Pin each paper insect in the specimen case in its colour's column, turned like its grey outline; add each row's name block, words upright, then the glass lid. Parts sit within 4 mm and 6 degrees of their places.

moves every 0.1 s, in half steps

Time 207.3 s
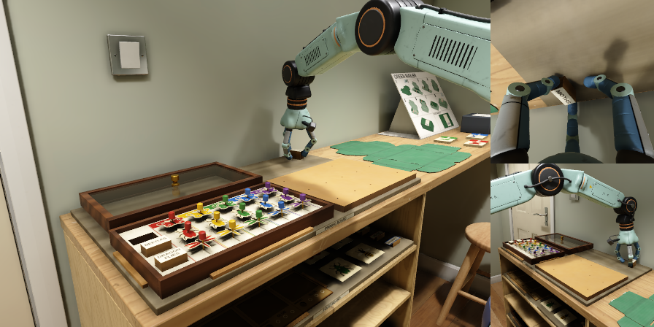C515 R536560511499598519401496515046t500469646i525515647m472517647e569478421

R500500500500502500500t500498501i502501500m498501500
Rt500496500i504502500m496502500
Rt500492500i508504500m493504500
Rm496502500
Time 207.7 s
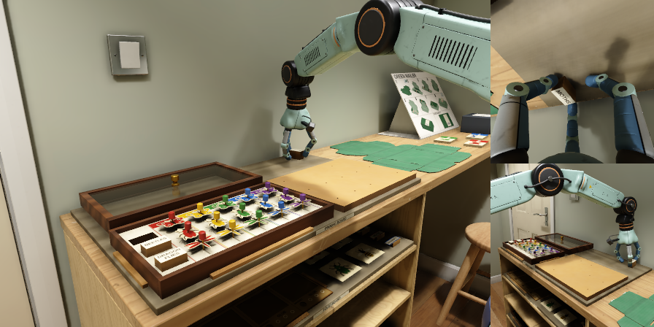C515 R536560511499598519401496516054t500465647i529517647m468519647e569478421

Rt500497500
hold
hold
hold
R500490500
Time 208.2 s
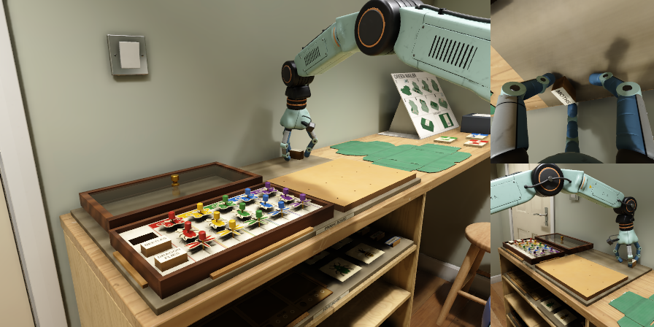C515 R536560511499598519401496516061t500461647i533519647m466520647e569478421

R500480500
R500464500
R501452501t500506500i495498500m506496500
R503454506503492503500m509494500
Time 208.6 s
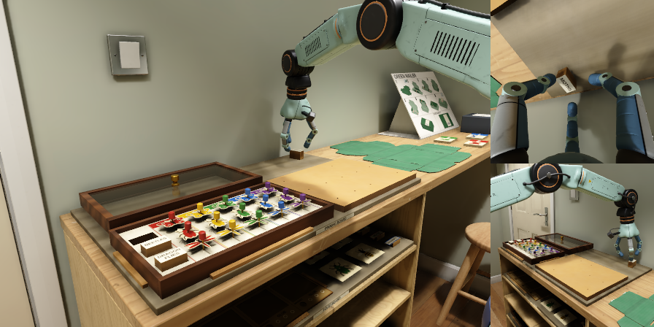C515 R537551511499598519401496515056t500465647i531518647m469518647e570476420

R504466507505480506500t500506500i495497500m505497500
R505478512508466512500t500506500i495497500m505497500
R506488513508454517500i495497500
R508494515507448520500t500504499i496498499m506497499
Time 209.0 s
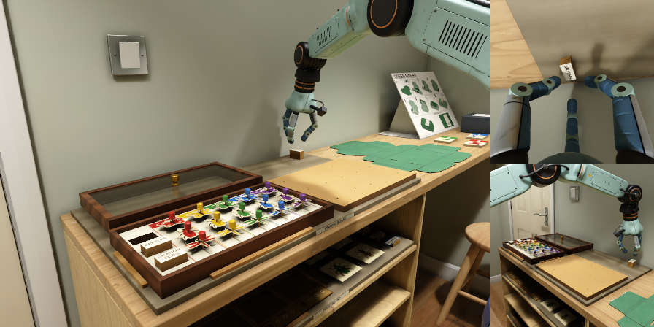C515 R537547514483596522402486487042t500471647i525515647m475514647e574470419

R508496515507450520500t500501500i498499500m501499500
R505498512505464514500
R503500506502480509500m499501500
hold
